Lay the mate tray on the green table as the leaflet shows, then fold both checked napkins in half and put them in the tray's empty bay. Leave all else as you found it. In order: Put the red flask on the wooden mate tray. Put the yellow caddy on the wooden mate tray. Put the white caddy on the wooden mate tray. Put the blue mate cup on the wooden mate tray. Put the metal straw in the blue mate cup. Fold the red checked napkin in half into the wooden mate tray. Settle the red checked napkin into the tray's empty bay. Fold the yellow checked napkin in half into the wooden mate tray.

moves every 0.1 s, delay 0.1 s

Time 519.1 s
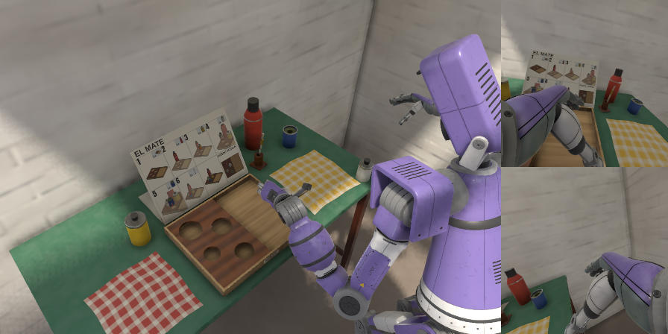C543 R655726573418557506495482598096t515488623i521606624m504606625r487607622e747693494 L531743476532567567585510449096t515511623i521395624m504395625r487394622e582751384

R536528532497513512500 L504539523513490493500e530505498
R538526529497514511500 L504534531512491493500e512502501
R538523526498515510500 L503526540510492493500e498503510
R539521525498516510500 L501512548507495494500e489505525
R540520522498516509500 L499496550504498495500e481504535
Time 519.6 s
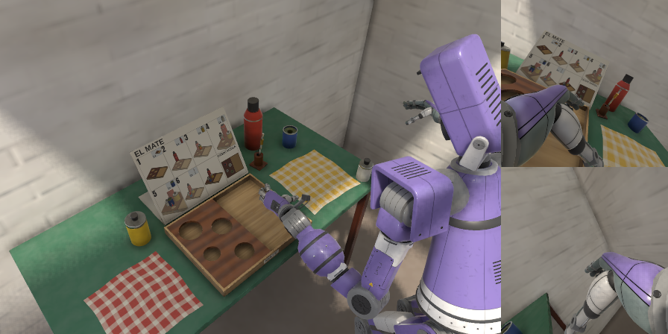C543 R674739589412541526523489597096t515488623i521606624m504606625r487607622e746704491 L533757495528548583593508464096t515511623i521395624m504395625r487394622e587753389

R538515519499517508500 L497482548501500496500e478503541
R538514515499517506500 L495473544499502497500e478500545
R540511512499518506500 L494467538497503499500
R540507510500518506500 L494461536497503499500
R541507507499519505500 L493462533497503499500
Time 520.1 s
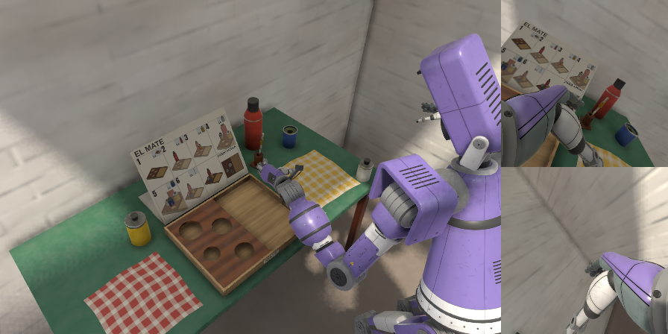C543 R695745597420531551553495585096t515488623i521606624m504606625r487607622e740726480 L530743518534547581592502460096t515511623i521395624m504395625r487394622e575752411

R540501504500518504500 L493462529497503500500
R540499500500518504500 L495470523498502500500
R538495498501517503500 L496479517499501500500
R532496498500514502500 L498488510
R524495499501510501500
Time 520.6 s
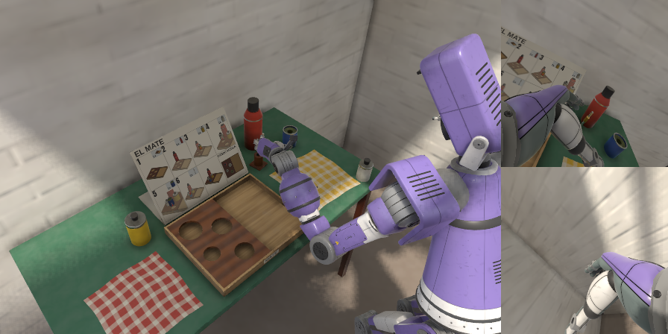C543 R717745598437527573576500565096t515488623i521606624m504606625r487607622e729740473 L528729529537550578590501457096t515511623i521395624m504395625r487394622e566746426

R514496500501505501500
R506498500 L500500500
R501499501500501500500
hold
hold
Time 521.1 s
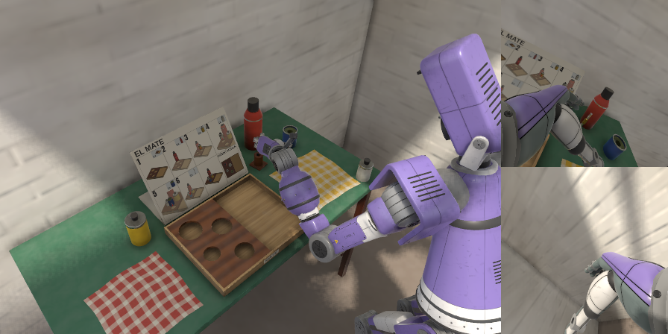C543 R721744598441526576579500561096t515488623i521606624m504606625r487607622e727741472 L528728529537550579590501457096t515511623i521395624m504395625r487394622e566746426

hold
hold
hold
R499499500
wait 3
B500501502
B501504506
B503509511
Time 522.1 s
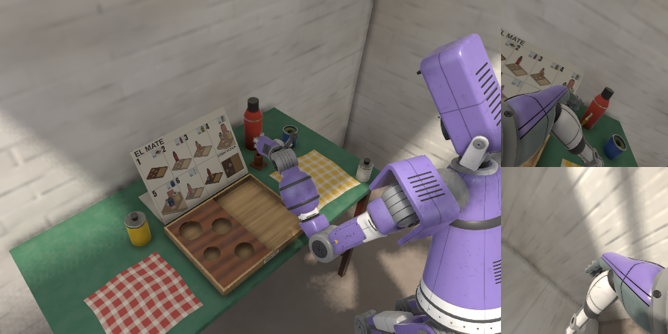C543 R720744599441526576579500561096t515488623i521606624m504606625r487607622e726741473 L527728528536550579591501458096t515511623i521395624m504395625r487394622e565746425

L499501500500500499500 B505514517
L498501500 B506519523
B507523528
B507526532
B508529536
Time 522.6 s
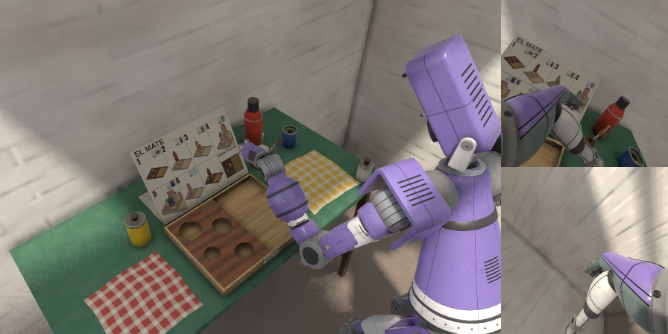C543 R695744603435526571574500568096t515488623i521606624m504606625r487607622e709741479 L508728517530550581594500465096t515511623i521395624m504395625r487394622e553746417

B509532541
B510534543
B510536546
B510537547
B510538548
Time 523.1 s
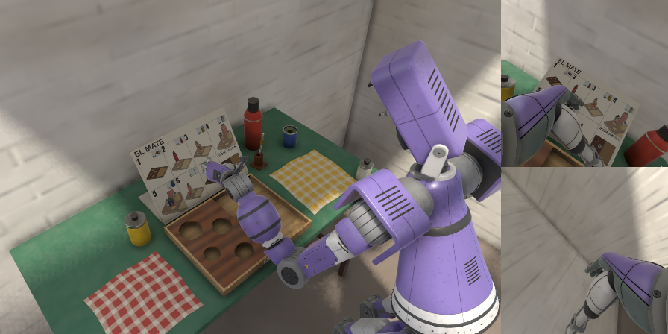C543 R645744605424526560562500578096t515488623i521606624m504606625r487607622e678741485 L475729491517550585598500481096t515511623i521395624m504395625r487394622e534746398

B511538548
B511537547
B510537547
B510536545
B509534542
